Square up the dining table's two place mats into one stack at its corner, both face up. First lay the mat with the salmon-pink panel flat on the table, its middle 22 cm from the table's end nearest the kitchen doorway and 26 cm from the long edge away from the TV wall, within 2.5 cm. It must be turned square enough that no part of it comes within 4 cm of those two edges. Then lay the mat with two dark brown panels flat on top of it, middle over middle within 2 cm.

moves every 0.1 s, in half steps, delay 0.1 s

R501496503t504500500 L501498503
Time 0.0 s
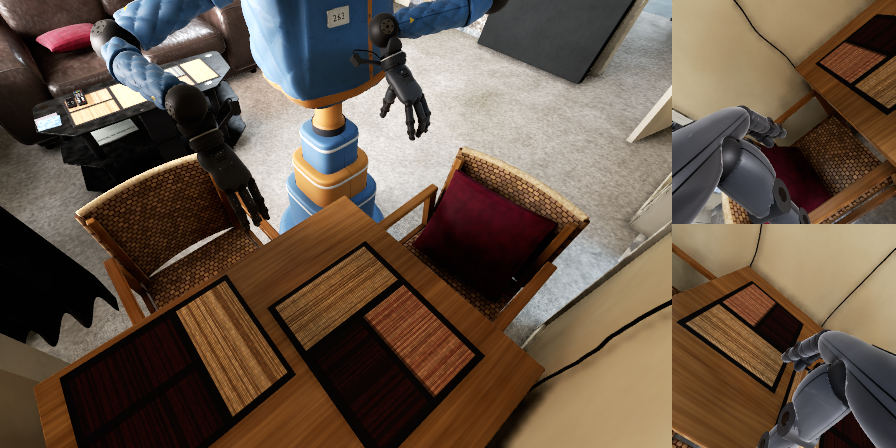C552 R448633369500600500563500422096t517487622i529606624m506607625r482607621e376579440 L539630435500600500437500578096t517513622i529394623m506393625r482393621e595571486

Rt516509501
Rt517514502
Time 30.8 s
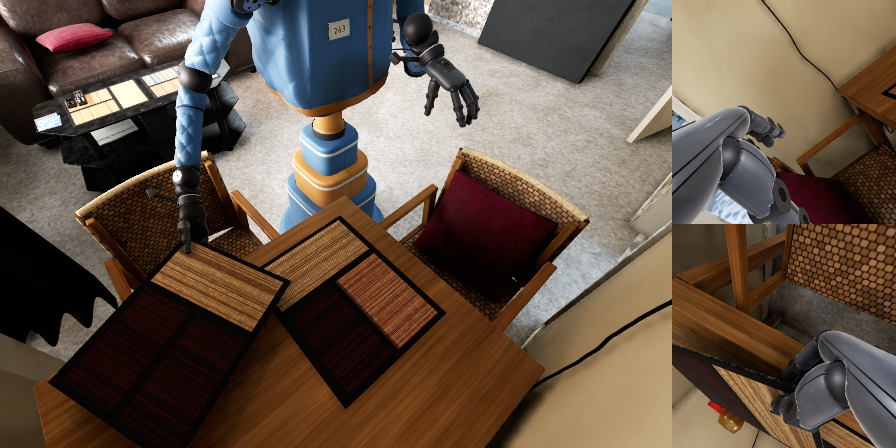C552 R403675364533478408501597476000t517538623i524552625m506551623r487550620e396618478 L569625435517596480439526575096t517513622i529394623m506393625r482393621e565632523

R526504517500464500500
R526502517498464499500
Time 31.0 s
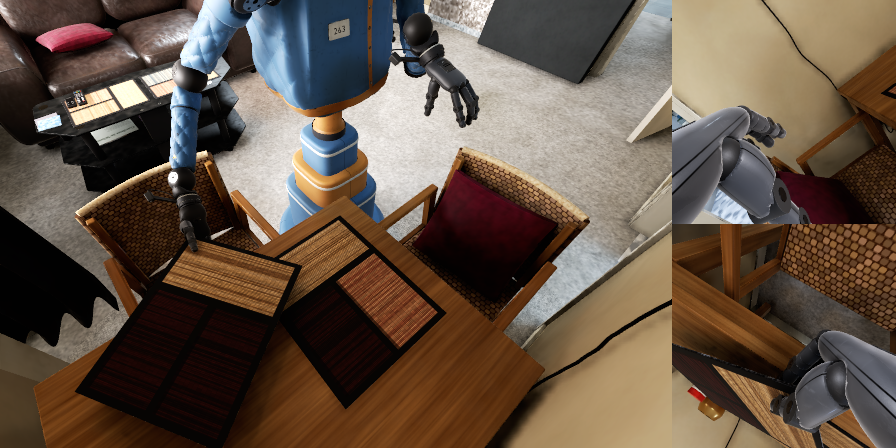C552 R407676366546478414504597477000t517538623i524552625m506551623r487550620e394617476 L569625435517597480439526575096t517513622i529394623m506393625r482393621e565632523

R526504517498466499500
R527502515500466500500
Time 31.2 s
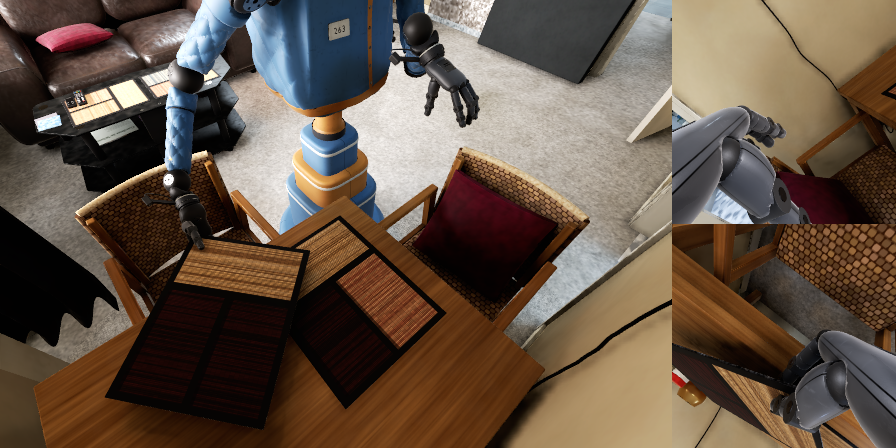C552 R410676368557478421507597478000t517538623i524552625m506551623r487550620e392615473 L569625435517596480439526575096t517513622i529394623m506393625r482393621e565632523

R527502515500464500500
R529504515498464499500
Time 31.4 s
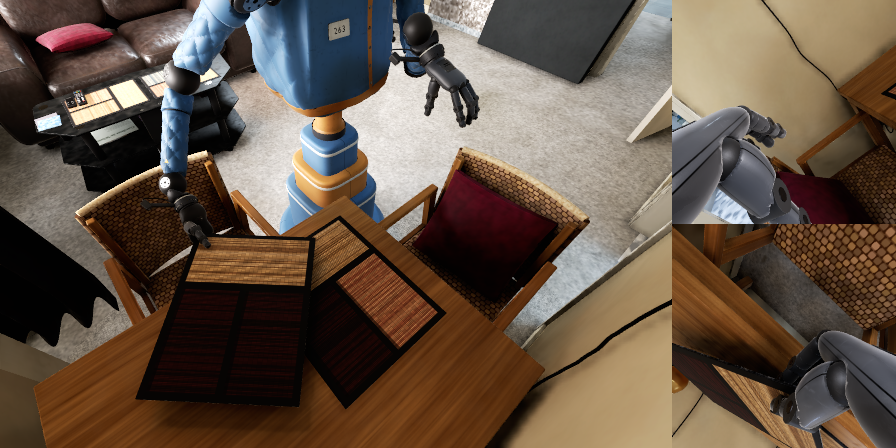C552 R413677370567478429510597480000t517538623i524552625m506551623r487550620e391614470 L569625435517596480439526575096t517513622i529394623m506393625r482393621e565632523

R529504515498466499500
R527502515500466500500
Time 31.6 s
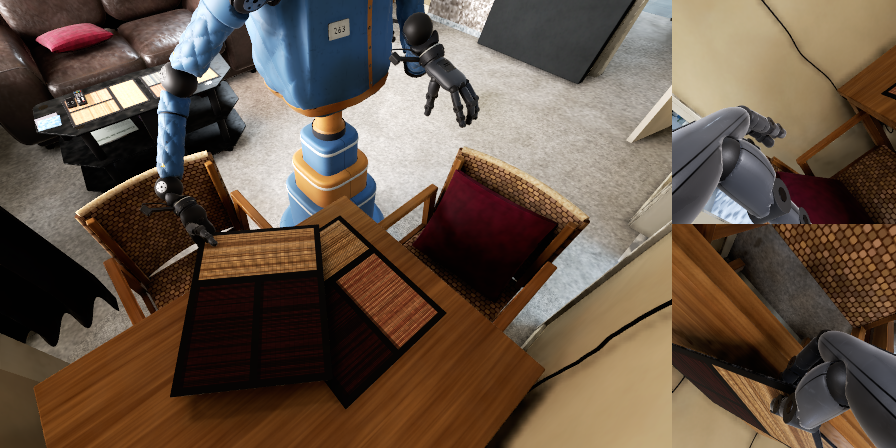C552 R417678372576478439513597481000t517538623i524552625m506551623r487550620e390614466 L569625435517596480439526575096t517513622i529394623m506393625r482393621e565632523

R527502515500466500500
R529502514498466499500
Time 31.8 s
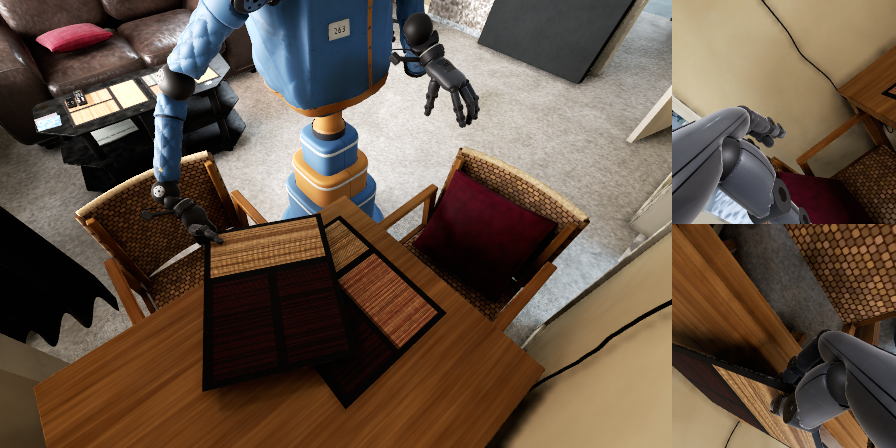C552 R420679373584478449515597483000t517538623i524552625m506551623r487550620e390613461 L569625435517596480439526575096t517513622i529394623m506393625r482393621e565632523

R529502514498464499500
R529504515500464500500
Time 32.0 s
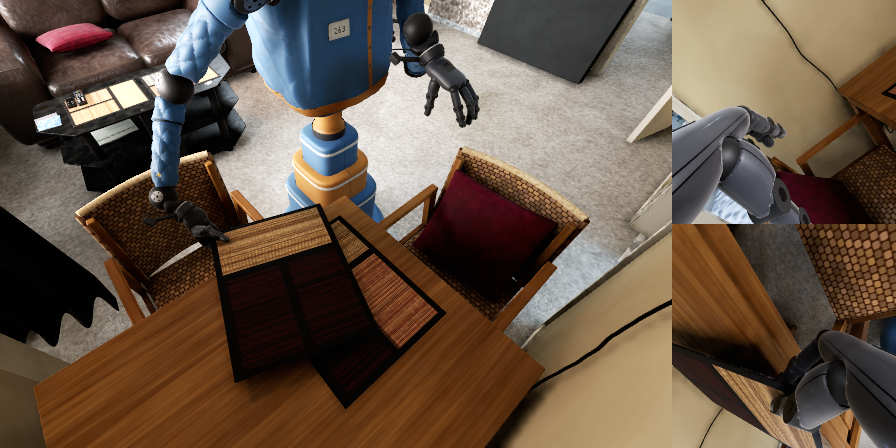C552 R424679375589478461517597485000t517538623i524552625m506551623r487550620e390613457 L569625435517596480439526575096t517513622i529394623m506393625r482393621e565632523

R525504512500468500500
R524506512500472500500
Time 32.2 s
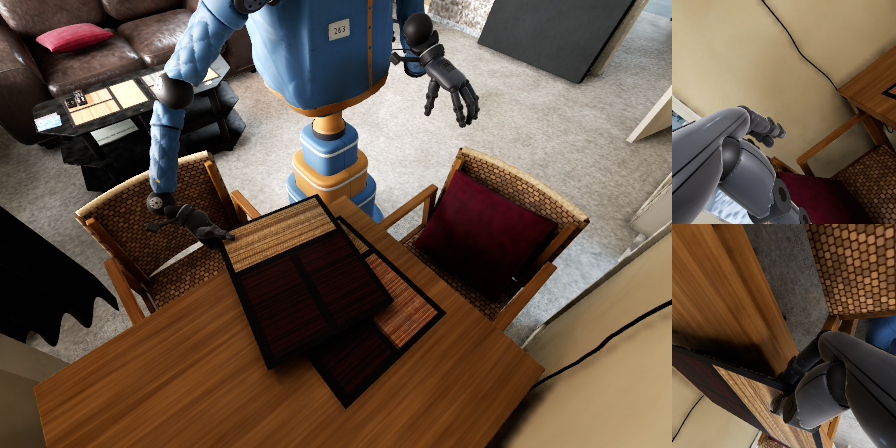C552 R427680377594478473519597488000t517538623i524552625m506551623r487550620e391613451 L569625435517596480439526575096t517513622i529394623m506393625r482393621e565632523

R518510510501478503500
R513514506503486505500
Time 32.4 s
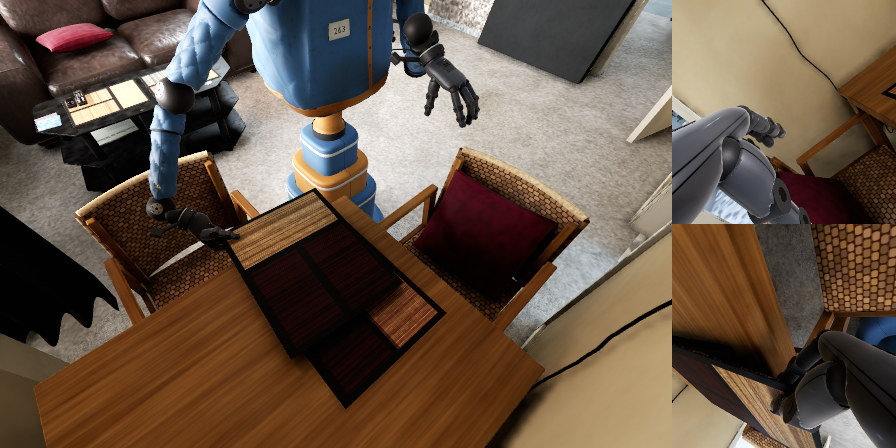C552 R429682378596479483520598490000t517538623i524552625m506551623r487550620e393614446 L569625435517596480439526575096t517513622i529394623m506393625r482393621e565632523

R507520504502492507500
R503522503502498507500
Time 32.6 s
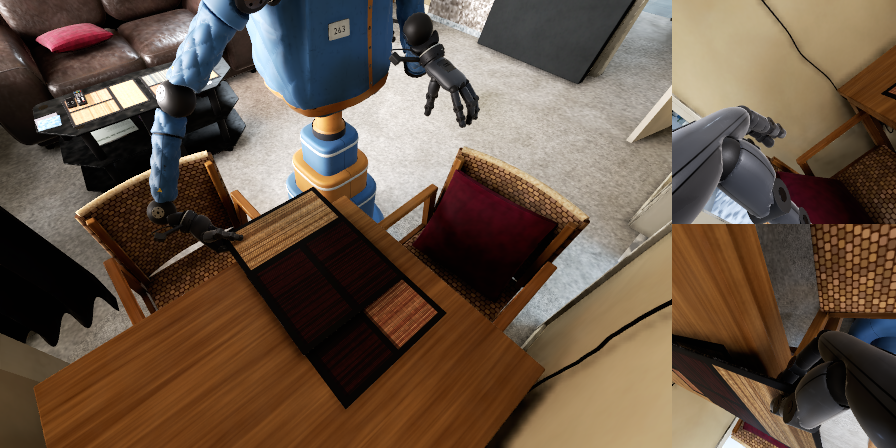C552 R430684379597482487517598492000t517538623i524552625m506551623r487550620e395614443 L569625435517596480439526575096t517513622i529394623m506393625r482393621e565632523

R501516503505500506500
R501512504503500505500
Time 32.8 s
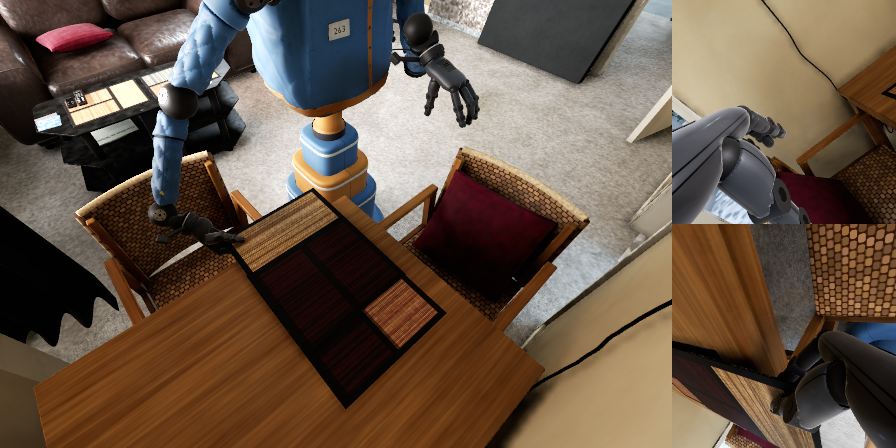C552 R431687379598484487515599494000t517538623i524552625m506551623r487550620e396615441 L569625435517596480439526575096t517513622i529394623m506393625r482393621e565632523

hold
hold
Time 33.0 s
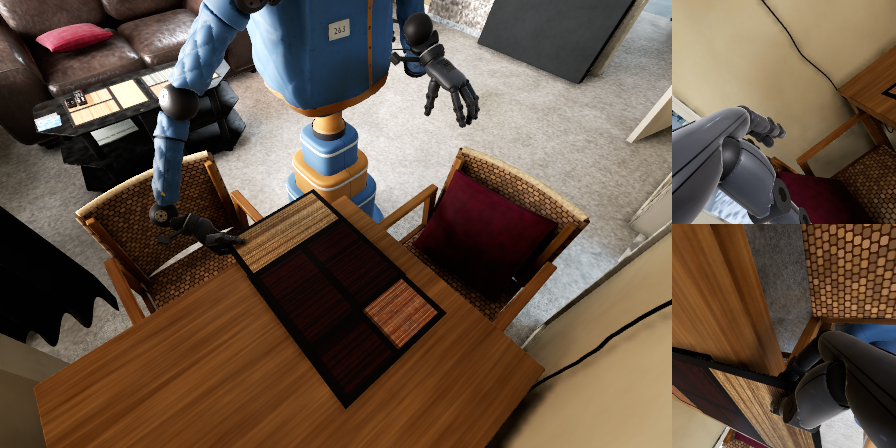C552 R430688379598486487513599494000t517538623i524551625m506551623r487550620e397615441 L569625435517596480439526575096t517513622i529394623m506393625r482393621e565632523

hold
R499496502505500506500t502516494i499490496m500498499r500499500
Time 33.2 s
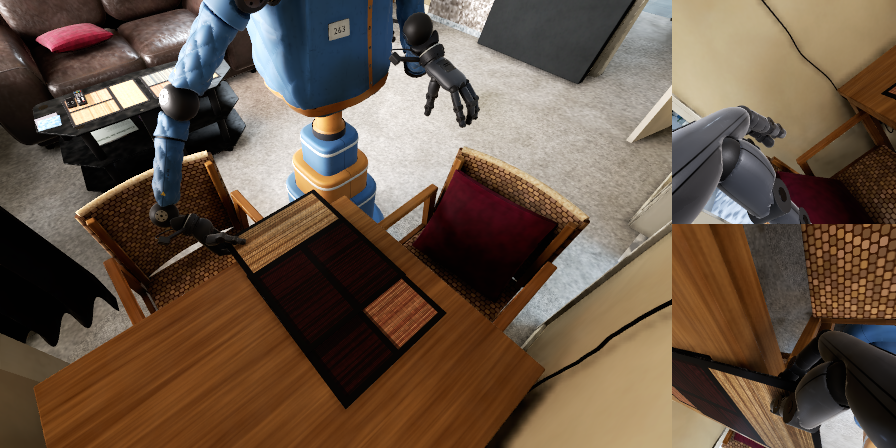C552 R430688379598486487513599494000t517538623i524551625m506551623r487550620e397615441 L569625435517596480439526575096t517513622i529394623m506393625r482393621e565632523

R499494502506500513500t500499500i500499500m500499500r500499500
R499494502508500515500i500501500m500501500r500501500
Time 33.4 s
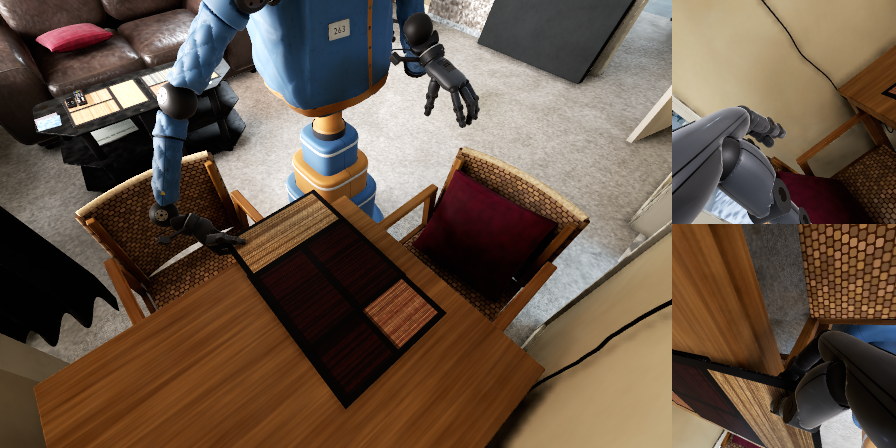C552 R430688379599490487510599496000t517537623i524552625m506552623r487551621e396615441 L569625435517596480439526575096t517513622i529394623m506393625r482393621e565632523

R499494504506500514500t500499500i500502500m500502500r500501499
R489494515505500512500t500499500i500503500m500503500r500503500
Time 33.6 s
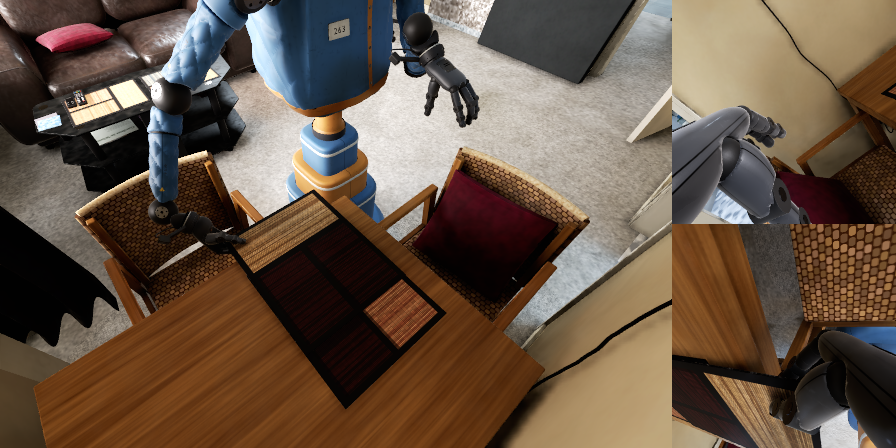C552 R430688379599496487504600499001t517535623i524552625m506552623r487552621e393612442 L569625435517596480439526575096t517513622i529394623m506393625r482393621e565632523

R478496529503500509500t500498500i500503500m500503500r500503500
R468496542501500511500t500492500i501511500m500509501r499510500
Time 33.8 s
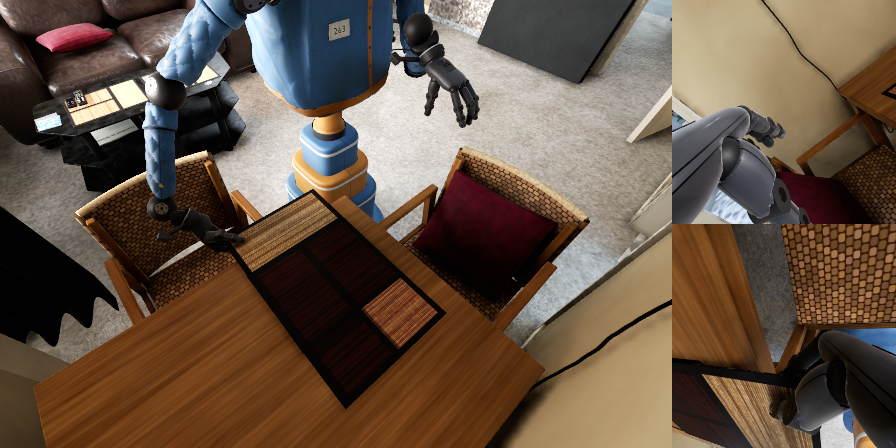C552 R429688381599500487500600501003t517535623i524554625m506554623r487554621e390610444 L569625435517596480439526575096t517513622i529394623m506393625r482393621e565632523

R461494549500500515500t500488500i501515500m500513501r499515500
R466492554501500517500t500484500i502517500m500514501r498518500
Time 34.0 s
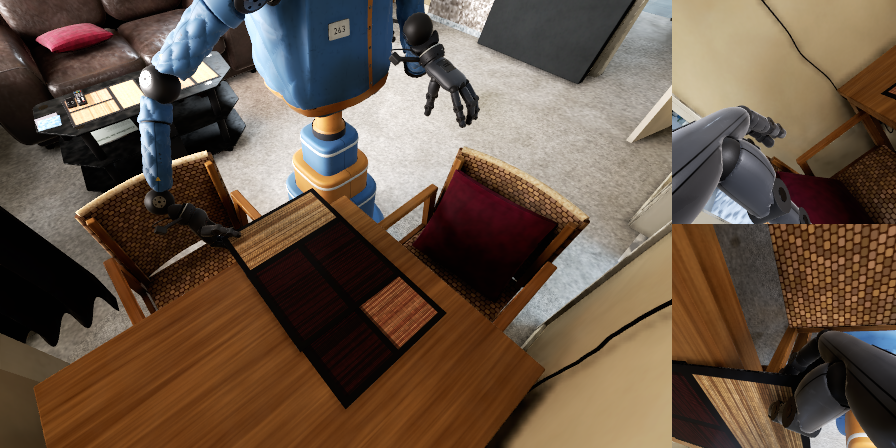C552 R425688386599505487495600501013t517530623i525560625m506560624r486559621e386607447 L569625435517596480439526575096t517513622i529394623m506393625r482393621e565632523

R479488552502500520500t500483500i502518500m500515500r498517500
R511480550503498524500t500482500i502518500m500516501r498518500
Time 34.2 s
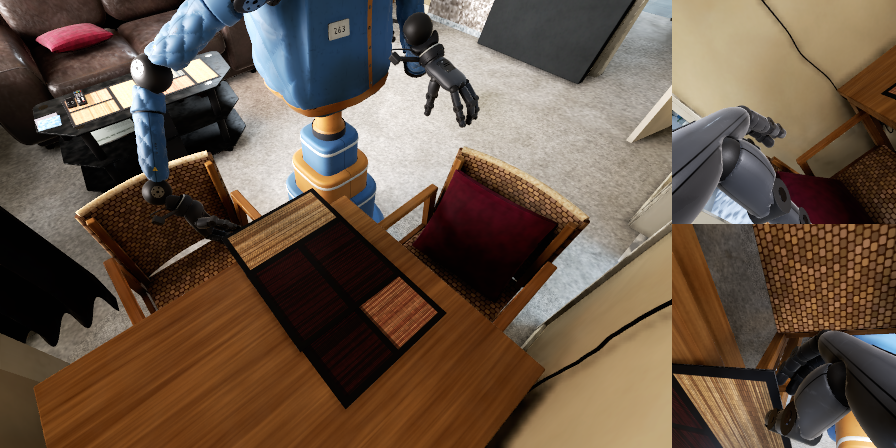C552 R421688392598513487487599502033t517520623i526571625m506569624r485571621e382602452 L569625435517596480439526575096t517513622i529394623m506393625r482393621e565632523

R543472549504498527500t500482500i502518500m500518501r499516501
R547472538503500522500t500484500i502516500m500520500r498517500
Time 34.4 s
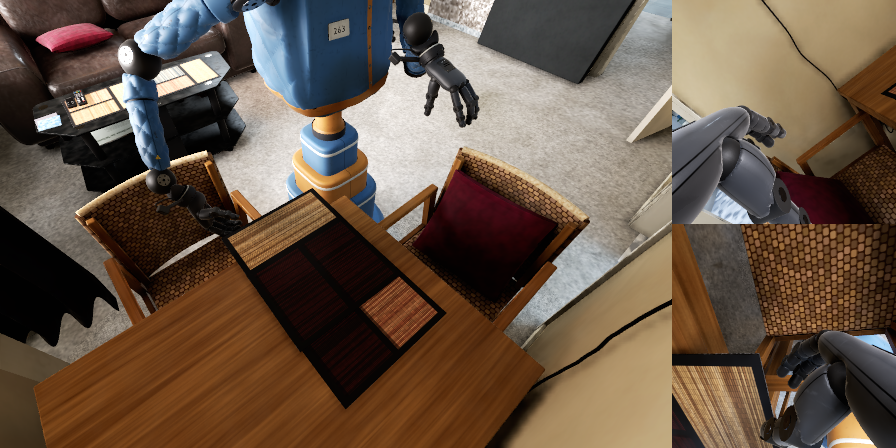C552 R424686397597523488477597503056t517509624i527583625m506580625r484582621e377595454 L569625435517596480439526575096t517513622i529394623m506393625r482393621e565632523

R538480527502500513500t500491500
R529484520501498511500
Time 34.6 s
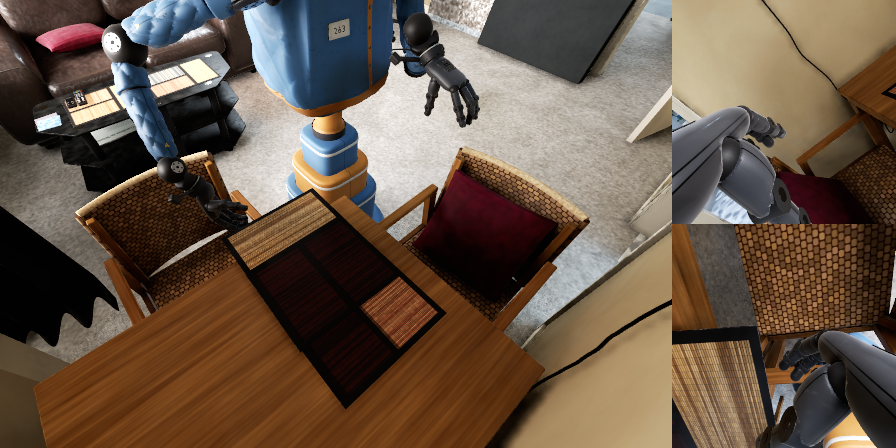C552 R429684401595530488470595504078t517499624i528594625m506592625r483593621e373586452 L569625435517596480439526575096t517513622i529394623m506393625r482393621e565632523

R528484517501498511500
R529484520501498509500e501470465
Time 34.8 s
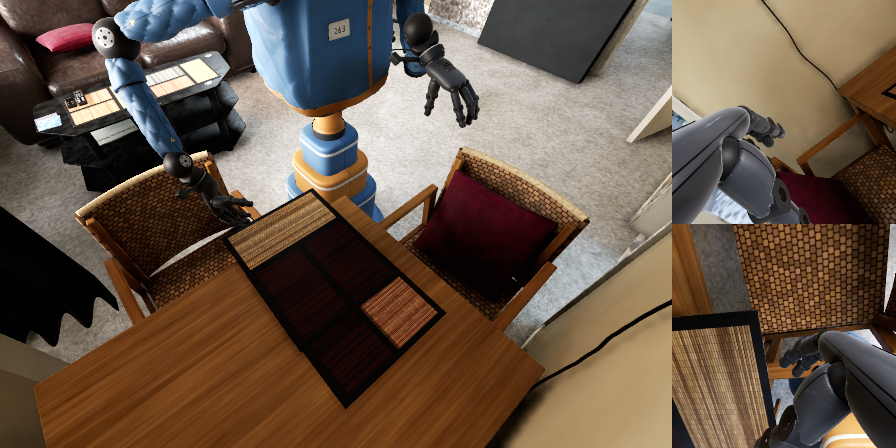C552 R432683402593534489466594504083t516497624i528596625m506596625r483596621e372581448 L569625435517596480439526575096t517513622i529394623m506393625r482393621e565632523

R529486522501498509500e497486495
R531484522501500511500e497504516
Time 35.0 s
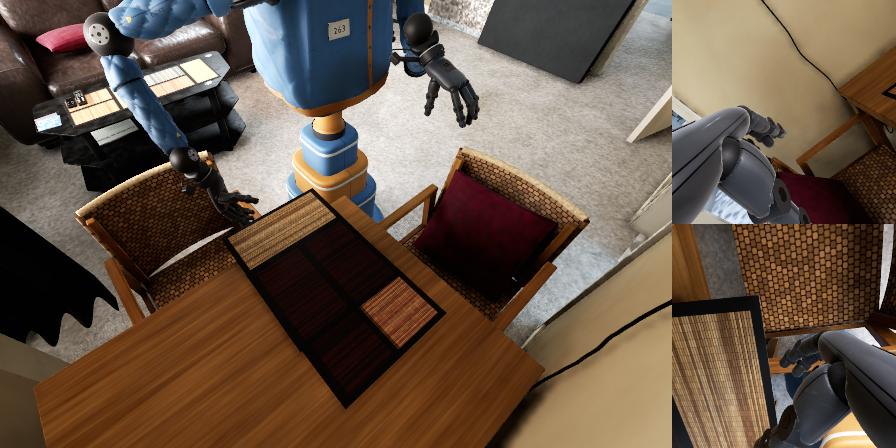C552 R435681405592538490463593505083t516497624i528596625m506597624r483596621e372577444 L569625435517596480439526575096t517513622i529394623m506393625r482393621e565632523

R533482521502500513500e496506520
R534482519502500513500e499510516
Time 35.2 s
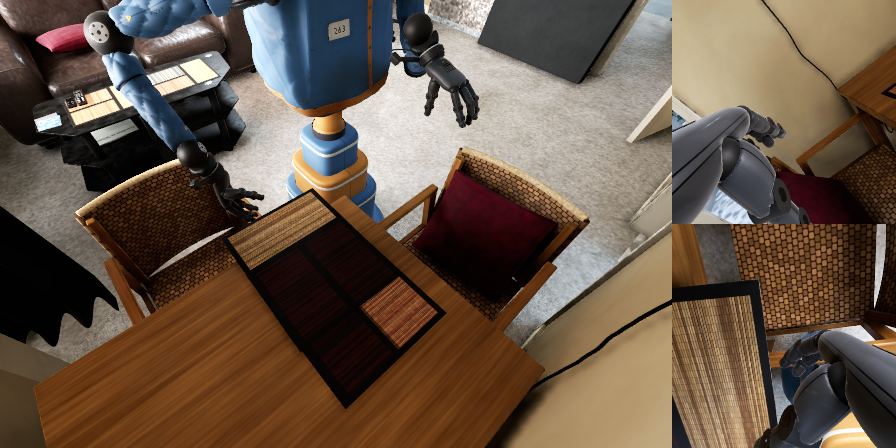C552 R438680407590542490459591505083t516497624i528596625m506597624r483596621e372577445 L569625435517596480439526575096t517513622i529394623m506393625r482393621e565632523

R533484521502500513500e498516525
R533482521500500513500e501528536
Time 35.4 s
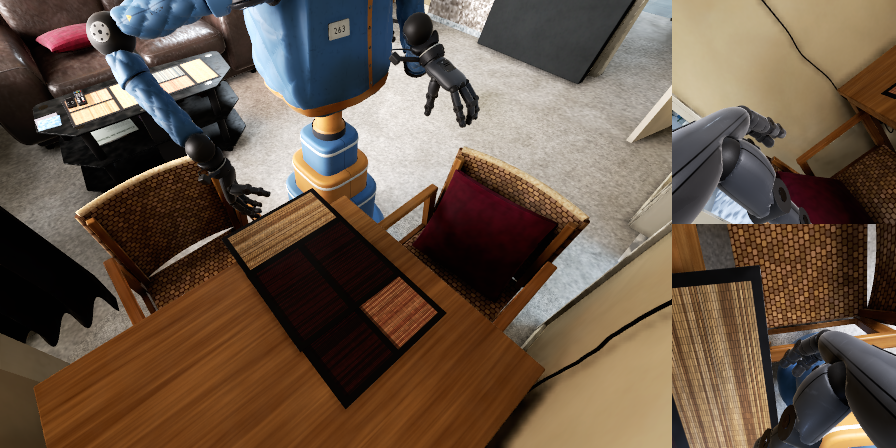C552 R442678409588546491454589506083t516497624i528596625m506597624r483596621e371578447 L569625435517596480439526575096t517513622i529394623m506393625r482393621e565632523

R535482522500500515500e508542542
R540480525501498517500e511542533
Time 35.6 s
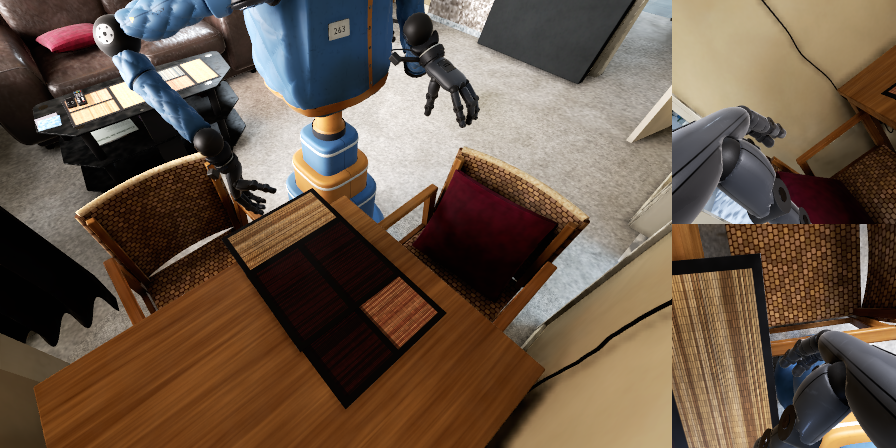C552 R446677411586551491449586506083t516497624i528596625m506597624r483596621e371581451 L569625435517596480439526575096t517513622i529394623m506393625r482393621e565632523

R532484519502500513500
R514492509501500504500
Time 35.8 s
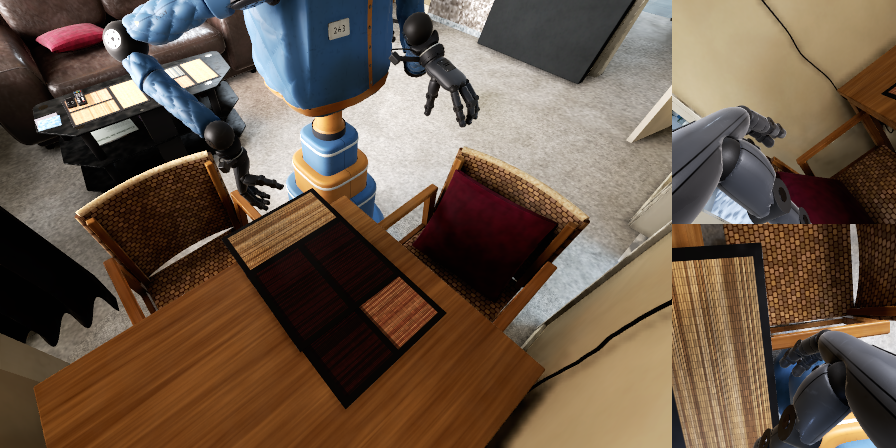C552 R450675414582556491444583506083t516497624i528596625m506597624r483596621e372585456 L569625435517596480439526575096t517513622i529394623m506393625r482393621e565632523

hold
hold
